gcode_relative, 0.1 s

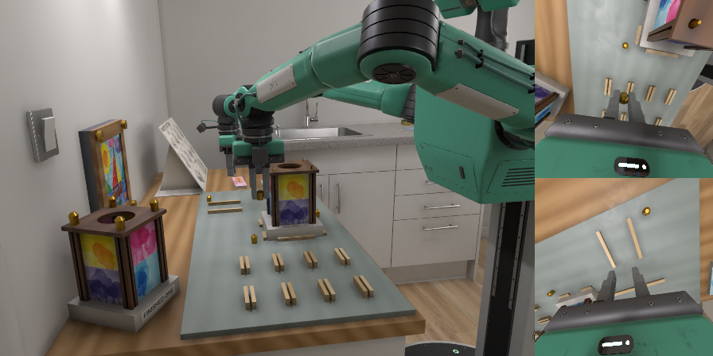R 662 -354 938, -2 1 -100, -18 -98 -1, 30. L 608 27 970, 0 1 -100, -100 0 0, 15. Base. Camera 688 881 1225, -11 -96 -25, -99 12 -3

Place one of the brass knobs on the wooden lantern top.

T1 G91 G1 X13.7 Y-14.8 Z-10.7 A0.0 B-0.2 C-0.6 S30.0
T2 G91 G1 X-7.3 Y-19.2 Z10.0 A0.0 B0.0 C0.0 S0.0
